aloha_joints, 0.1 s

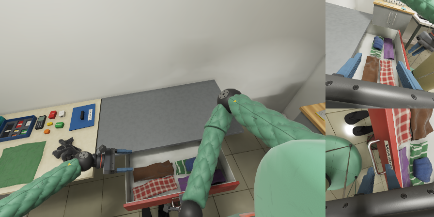R joints 71 6 -127 134 -142 96 57, 302 63 742, 34 -5 -94, 93 -12 34, 26. L joints 65 75 -98 117 -29 45 -105, 538 264 869, -11 -92 -38, -99 12 0, 81. Torso joints 711. Base. Camera 145 148 1645, 64 -13 -75, -28 -96 -7
[1.126, 1.307, -1.710, 2.038, -0.509, 0.781, -1.827, 0.73, 1.234, 0.104, -2.213, 2.343, -2.485, 1.672, 0.996, 0.24, 0.711, 0.000, 0.000, 0.000]

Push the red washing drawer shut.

[1.126, 1.307, -1.710, 2.038, -0.508, 0.781, -1.828, 0.73, 1.216, 0.097, -2.241, 2.318, -2.520, 1.665, 0.994, 0.24, 0.711, 0.000, 0.000, 0.000]
